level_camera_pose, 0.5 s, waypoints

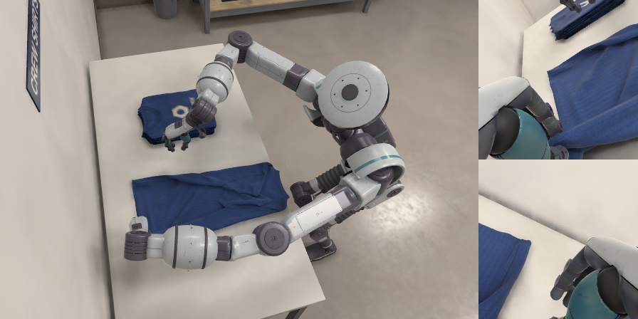R -187 1371 1014, 1 100 1, -100 1 -2, 25, tips 21 35 153, 30 81 155, 6 81 155. L -280 1412 601, -1 100 1, 36 1 -93, 0, tips 23 -51 151, 29 -71 154, 6 -71 153. Base. Camera 1509, 5 82 57, 100 -6 0
R453843503501600501400501498025t500500500i500500500m500500500 L430853400499600501536501407000t500500500i500500500m500500500 B500500500

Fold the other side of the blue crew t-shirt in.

R453843504i500499500m500499500 L432854396499600501536501407000t501487495i500511496m500505498
